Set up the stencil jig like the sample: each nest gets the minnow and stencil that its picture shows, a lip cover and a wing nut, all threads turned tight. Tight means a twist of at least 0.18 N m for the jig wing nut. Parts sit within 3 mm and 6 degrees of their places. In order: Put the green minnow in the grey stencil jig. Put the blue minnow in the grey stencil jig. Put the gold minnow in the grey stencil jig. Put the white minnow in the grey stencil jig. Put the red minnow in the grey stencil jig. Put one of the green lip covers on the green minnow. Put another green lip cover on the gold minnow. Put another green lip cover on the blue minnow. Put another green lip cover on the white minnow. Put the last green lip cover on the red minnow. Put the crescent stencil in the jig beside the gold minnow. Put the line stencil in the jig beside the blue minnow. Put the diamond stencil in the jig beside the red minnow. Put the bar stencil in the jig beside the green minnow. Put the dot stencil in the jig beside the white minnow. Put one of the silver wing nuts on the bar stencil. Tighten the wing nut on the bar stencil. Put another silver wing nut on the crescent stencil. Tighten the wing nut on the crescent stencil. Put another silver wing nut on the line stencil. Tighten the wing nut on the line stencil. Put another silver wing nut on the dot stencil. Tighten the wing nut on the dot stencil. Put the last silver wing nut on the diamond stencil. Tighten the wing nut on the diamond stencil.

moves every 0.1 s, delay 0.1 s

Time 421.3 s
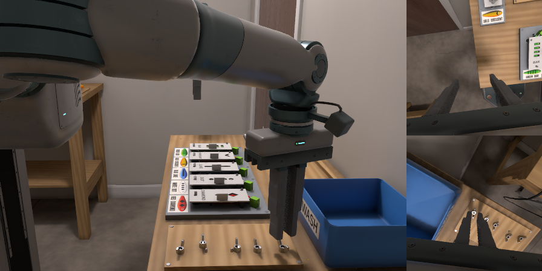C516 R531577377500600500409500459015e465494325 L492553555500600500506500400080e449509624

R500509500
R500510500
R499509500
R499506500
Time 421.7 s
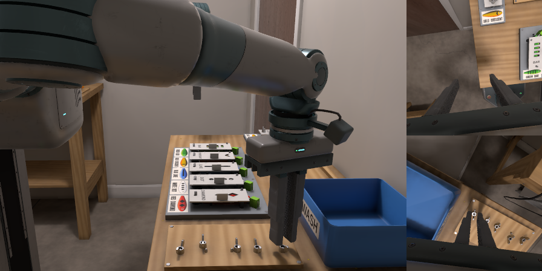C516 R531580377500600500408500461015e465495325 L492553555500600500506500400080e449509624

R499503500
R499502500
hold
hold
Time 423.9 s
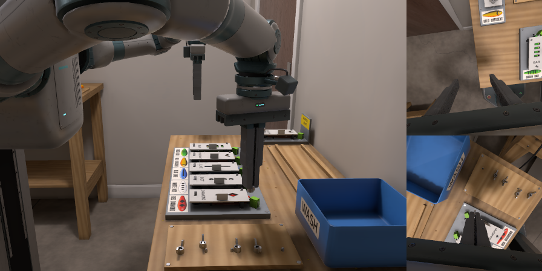C516 R520569410500600499407500464002e477484339 L492553555500600500506500400080e449509624

R476500568501501500500e533488549
R476499568501502500500e532489552
R476499567e530489555
R476499567e528491558
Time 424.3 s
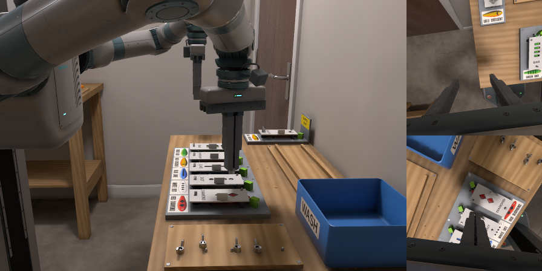C516 R512569433501600499406500465002e488480355 L492553555500600500506500400080e449508624

R476499567501501500500e526492561
R476500567501502500500e524494564
R477499567e521495566
R476499567e517495568
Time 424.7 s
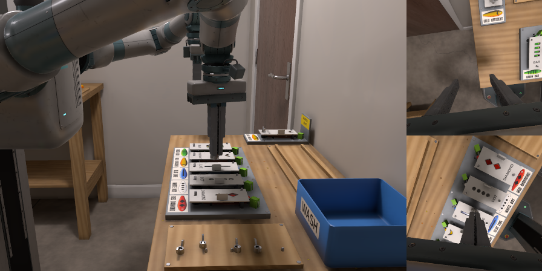C516 R505569455501600499406500467002e497476375 L492553555500600500506500400080e449509624

R476499567501501500500e513495569
R476500567501502500500
R478500565
R479501560
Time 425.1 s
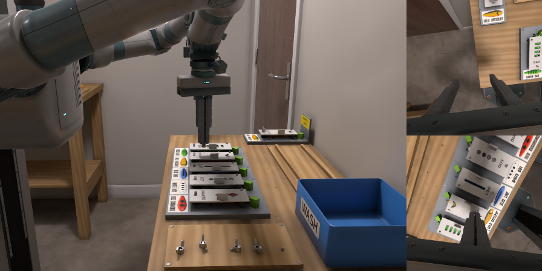C516 R497569478500600499405500469002e502474398 L492553555500600500506500400080e449509624

R483504546501501500500
R488507531
R493506516
hold
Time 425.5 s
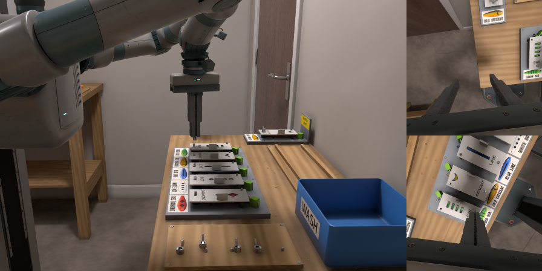C516 R491571495500600499405500470002e503475416 L492553555500600500506500400080e449509624

R498501501
hold
hold
hold
hold
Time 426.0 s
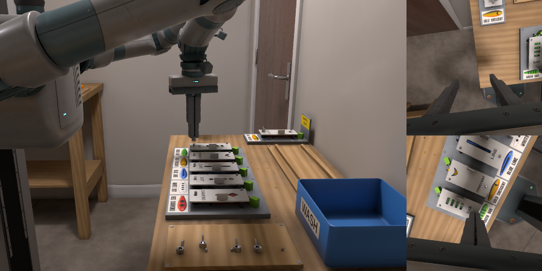C516 R491572497500600500405500470002e503476417 L492553555500600500506500400080e449509624

hold
R500499498
hold
hold
R499500498
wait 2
R499499499
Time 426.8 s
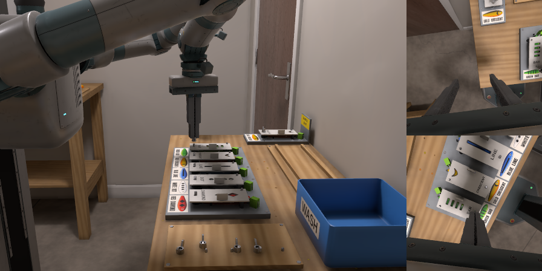C516 R491572496500600500405500470002e503476417 L492553555500600500506500400080e449509624

R499500499
R498502499
R498504499
R498506499
R499506499
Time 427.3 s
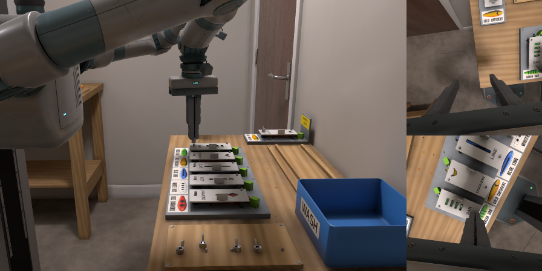C516 R491573496500600500405500470002e503476417 L492553555500600500506500400080e449509624

R499507499e501503503
R499505499
R499504498
hold
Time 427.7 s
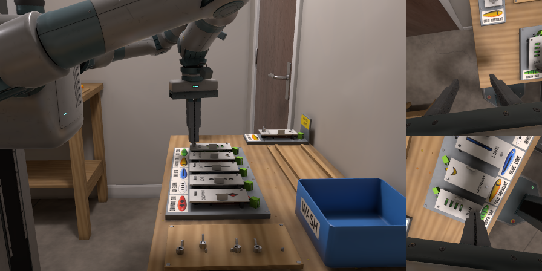C516 R491575497500600500405500470002e503477418 L492553555500600500506500400080e449508624

hold
R498501498500522500500
R498501498500545500500
R498501498500562500500e493485508
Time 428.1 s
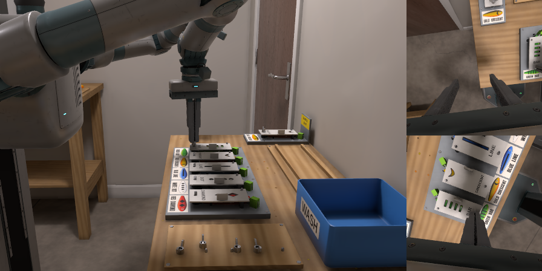C516 R491575497500600501402501481002e503476418 L492553555500600500506500400080e449508624

R498501498500564501525
R498501498500548501500
hold
hold
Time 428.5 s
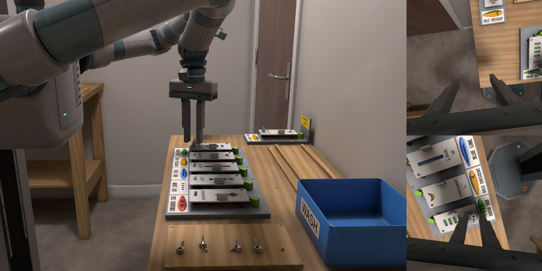C516 R491575496500600500410500543027e501472420 L492553555500600500506500400080e449509624

hold
R499498499
R498497498
R492497492500498500500
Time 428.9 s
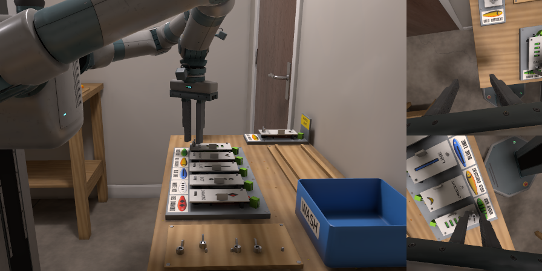C516 R491575496500600500412500548027e501471420 L492553555500600500506500400080e449509624

R486498486500495500500
R482499489500493500500
R481499495500491500500
R481499502500491500500
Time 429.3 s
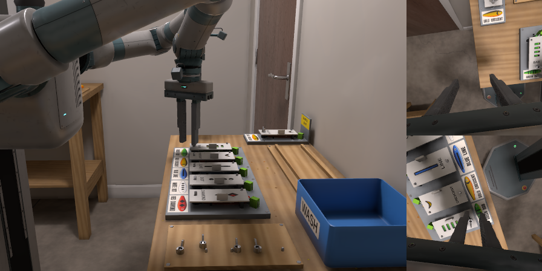C516 R487575493500600500410500543028e500470418 L492553555500600500506500400080e449509624

R481499506500491500500
R487499513500491500500e499501517
R496499519500491500500e500504520
R504499523500492500500
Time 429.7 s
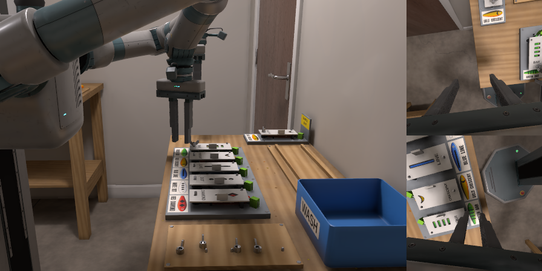C516 R482575496500600500406500533027e500470421 L492553555500600500506500400080e449509624

R507500524500492500500
R511500516500491500500
R514500506500491500500
R517499498501491500500
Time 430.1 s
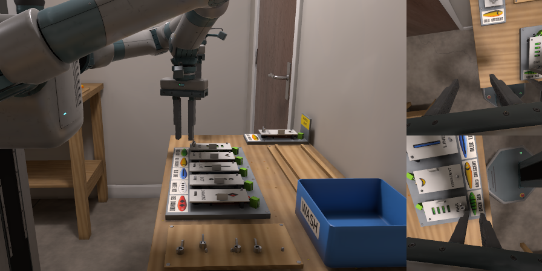C516 R485575503500600499403500524027e500472427 L492553555500600500506500400080e449508624

R517499493501492500500
R512499486501492499500
R505500478500492499500
R499500471500491499500
